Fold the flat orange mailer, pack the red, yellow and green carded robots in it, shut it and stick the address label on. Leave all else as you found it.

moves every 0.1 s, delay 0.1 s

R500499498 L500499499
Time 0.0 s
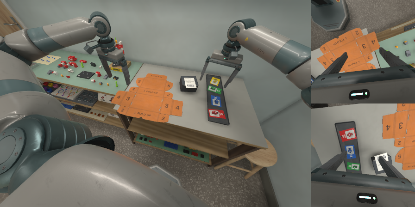C551 R587600375500600500413500549128e617543296 L448595375500600500413500549128e372540337 E529551

R503497497500507500500
R507494494500519500500
R512490489500535500500
R517486485500550500472 L501498498
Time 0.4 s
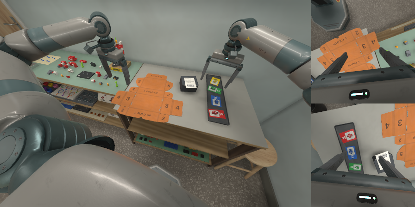C551 R588598374500600500423500563128e618542294 L448595375500600500413500549128e372540337 E529551

R520483482501559500500
R522482481500564500500
R522482481500566500500
R522482482500567501500
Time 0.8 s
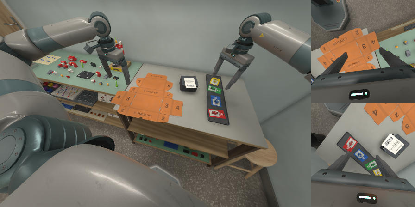C551 R594594369500600500472500596100e623540291 L448595375500600500413500549128e372540337 E529551

R520482482500567501500
R520482482500567501500
R518482483500567501500
R515482485499567501487
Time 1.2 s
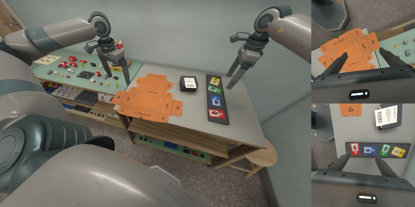C551 R601588363499600500547500588100e629537285 L448595375500600500413500549128e372540337 E529551

R514482486499567501500
R512482487499566501500e508481487
R513482486500566501500e509478486
R513482486500566501500
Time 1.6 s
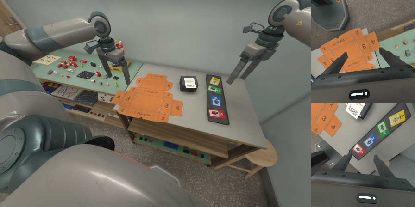C551 R606582359498600500597501522087e634531279 L448595375500600500413500549128e372540337 E529551

R512483487500562502500
R510485489500555502500
R507489492499540501500
R504494495499523500500
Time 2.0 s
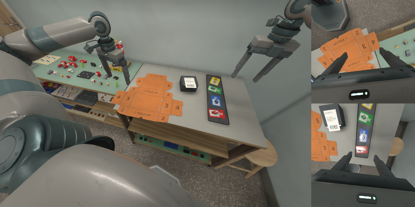C551 R609577356497600502593503464087e636528276 L448595375500600500413500549128e372540337 E529551

R502497497
hold
hold
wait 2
R500499498
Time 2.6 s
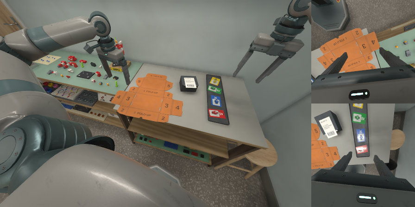C551 R610576355498600501587502452087e637527275 L448595375500600500413500549128e372540337 E529551

R501499497
hold
R501499497
hold
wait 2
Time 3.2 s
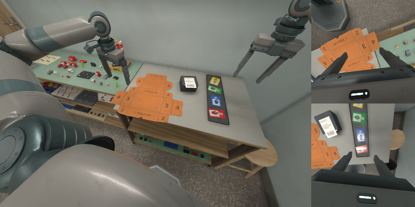C551 R610576355498600501588502452087e637527274 L448595375500600500413500549128e372540337 E529551

hold
L502499500501501500500
L505499503502502500500
L509499507503503499500
L513498512504505499500
L518498516506507498500
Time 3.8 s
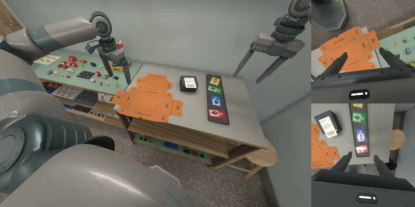C551 R610576355498600501588502452087e637527274 L449595377501600502414500551128e373540338 E529551

L523498519507509498500
L528498522509510498500
L533497525510512498500
L539496528512514497500
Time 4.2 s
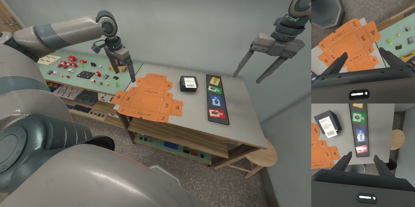C551 R610576355498600501588502452087e637527274 L458594385504599511420496560128e378538343 E529551

L544495530513517497500
L550494532514518497500
L557492533516520496500
L564491533517522496500
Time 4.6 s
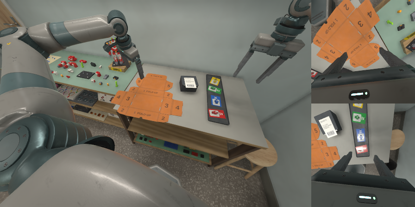C551 R610576355498600501588502452087e637527274 L471593394509597522432490572128e384537349 E529551

L571490531518525496500
L578489529520527496500
L585487525521529496500e544497525
L591485521522531496500
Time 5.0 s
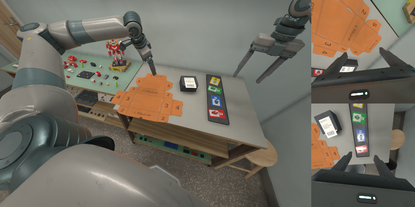C551 R610576355498600501588502452087e637527274 L498590406523589539457474586128e400536359 E529551

L598483514523533495500
R500499498 L604482506525534495500
L610481498526536494500
L615480488527537494500
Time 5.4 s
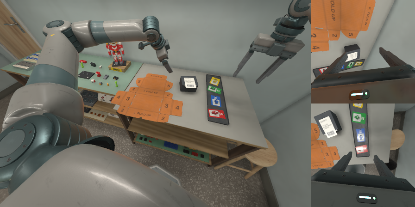C551 R610576355498600501588502452087e637527274 L531585410544576548489451587128e417537366 E529551

L619478476529538493500
L623475463530540491500
L623470449531541487500e564519511
L612463440529538482500e555517507
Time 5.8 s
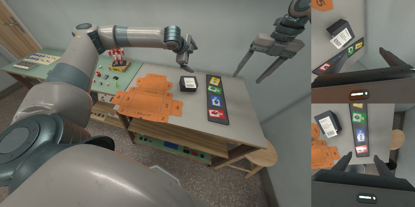C551 R610577355498600501588502452087e637527274 L571578401571556544519426564128e438541372 E529551

L589455436522533476500e538514504
L560448441512528473500e519508501
L533442449503524472500e503502500
L513441459498522474500e492499499
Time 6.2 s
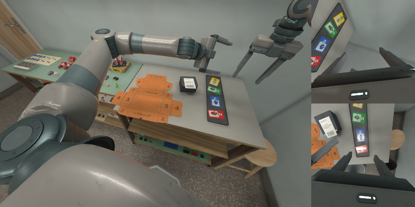C551 R610577354498600501588503452087e637527274 L595563382594526524514411543128e447544373 E529551

L501441469495521477500e487497499
L494445477496522480500e485497499
L489450483497522484500e487498499
L485458488499521488500e489500499
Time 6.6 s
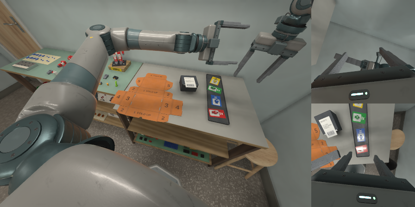C551 R609576355498600501588503452087e637526274 L595543373600503500503411545128e443541372 E529551

L481465490501521491500e492502500
L478473489502521494500e495503500
L476483485505522498500e497500500
L476496478509523503500e501500500
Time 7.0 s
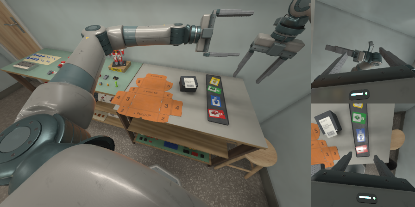C551 R610577355498600501588503452087e637527274 L589535370597495476506410542128e439541372 E529551

L479508471514524507500e509498501
L483520466519524511500e514497501
L485532465522524514500e520494501
L486541469525522516500e524493501
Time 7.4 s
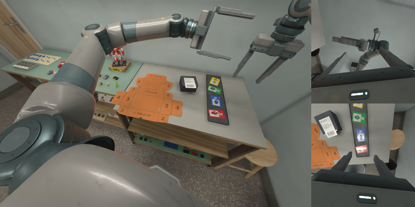C551 R610577354498600501588503452087e637527274 L583540360587512451524405521128e442540372 E529551

L485546478525520518500e523492500
L483548487526517520500e524492500
L480548497525514521500e524493500
L479546506524511522500e525493500
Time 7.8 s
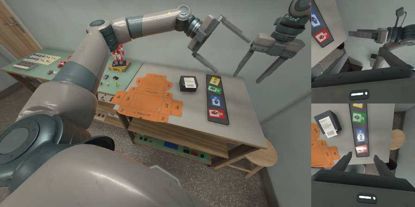C551 R610576354498600501588503452087e637527274 L577555355569544443545412486128e449537372 E529551

L477544514523509523500e524493499
L476539521523507523500e522492498
L475534526522505522500e521493498
L475529529521502522500e520493498
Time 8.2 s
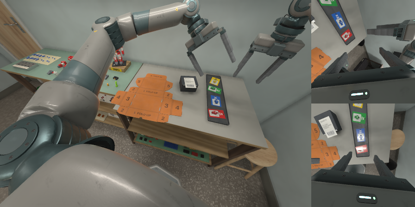C551 R610576354498600501588503452087e637527274 L570569361549573453563433461128e455534372 E529551

L474524531520500521500e518494498
L474518532518499520500e519494498
L475513532517498519500e516495497
L477508531516497517500e518496498
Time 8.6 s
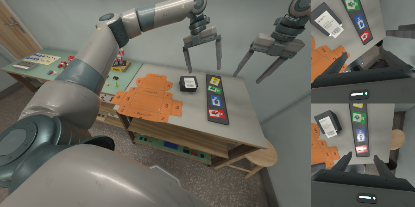C551 R610576354498600501588503452087e637527274 L561576372530591470576458450128e460532371 E529551

L478505530515496516500e517497498
L479502527514496514500e513495498
L480501524512496513500e513496498
L483499521511496511500e512497498
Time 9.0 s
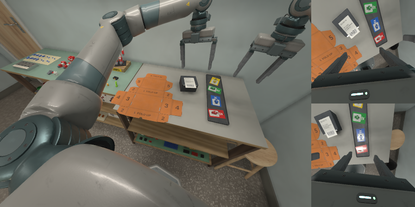C551 R609576354498600501588503452087e637527274 L554578382515598486583480448128e463530370 E529551

L485497518509496510500e511498498
L487496515508497508500e509497498
L489496512506497506500e508498499
L492497508505498505500e508501499
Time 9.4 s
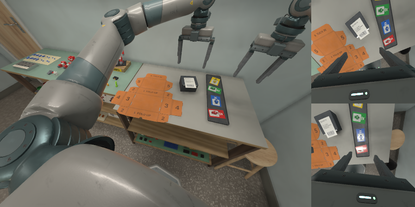C551 R609576354498600501588503452087e637527274 L550577387505600496587493450128e465529370 E529551

L495497505e506500499
L497499502502499502500e504500499
Le505502500
hold
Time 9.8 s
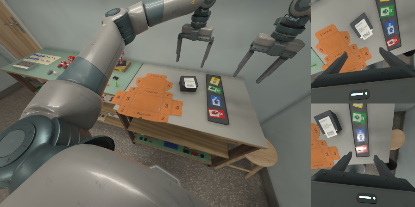C551 R609576354498600501588503452087e637527274 L549577389502600499588497452128e466529370 E529551

L499499499
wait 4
L499498498
hold
L499498498
hold
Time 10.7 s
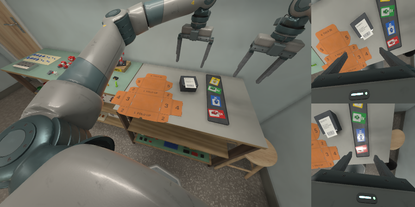C551 R609576354498600501588503452087e637527274 L548577389502600499588497452128e466529370 E529551

hold
B500502502
B497510510
B493524523
R495498500500500500500 B489538536
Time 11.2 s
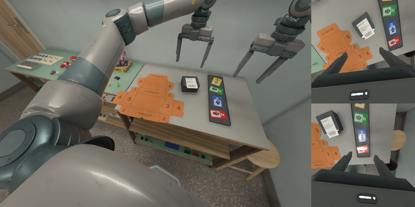C551 R609577355497600501587503452087e636527273 L548577389502600499588498452128e466529370 E529551

B486549547
L493499501 B483556554
B482557555
R501499497 B484552551
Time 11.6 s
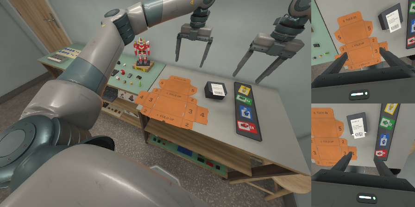C551 R609576354497600501588503452087e641527270 L548577389502600499588497452128e472529369 E529551

B487543543
B490532532
B494518519
hold
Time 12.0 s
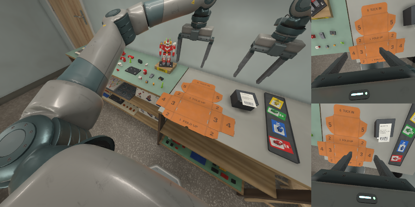C551 R610576354498600501588502452087e639527273 L549577388503600498587496452128e468529369 E529551

hold
hold
hold
hold
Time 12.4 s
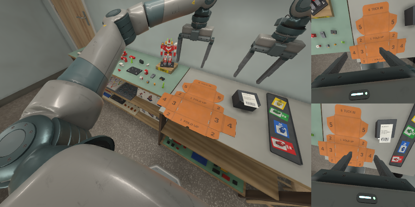C551 R609577354497600501587503452087e636527274 L548577389502600499588498452128e465529370 E529551

hold
hold
hold
hold
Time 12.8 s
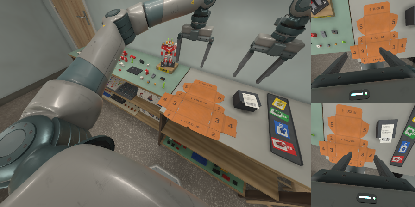C551 R609576354497600501587503452087e637527274 L548577389503600499588497452128e466529370 E529551

R500499499
hold
hold
R499501499 L499501499
R499507499e498509503 L499507499e503509500
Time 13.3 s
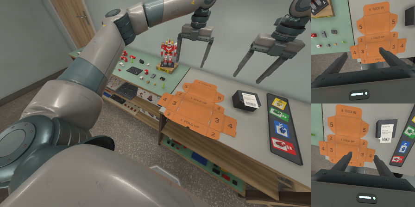C551 R610576354497600501587503452087e637527274 L548577389502600499588497452128e466529370 E529551

R499516499e498518503 L499516499e503518500
R500525499e499527502 L500525499e503526500
R500530499e499530502 L500530499e503530500
R500530499e499531502 L500530499e503531500
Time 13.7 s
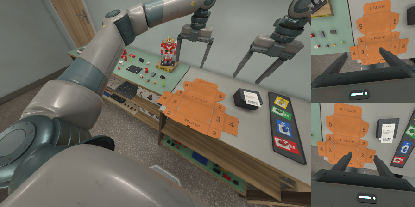C551 R610578355497600501587503452087e637528274 L548578389502600499588497452128e466530370 E529551

R499529498e499531502 L499529499e503531500
R499528498e499531502 L499528499e503530500
R499527499e498530503 L499527499e503530500
R499527499e498529503 L500527499e503529500
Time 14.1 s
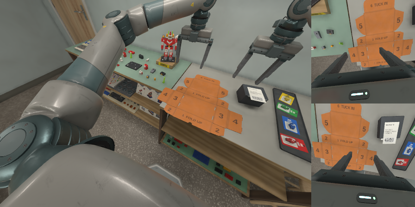C551 R610578354497600501587503452087e637528274 L548578389502600499588497452128e466530370 E529551

R499522499e497526503 L500522499e504526499
R499515499e497520503 L500515499e504520499
hold
hold
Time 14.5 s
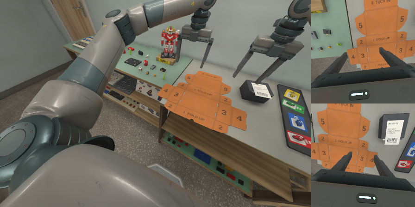C551 R609577354497600501587503452087e637527274 L548577389502600499588497452128e466529370 E529551

hold
hold
hold
L499499499 E497499
E479496
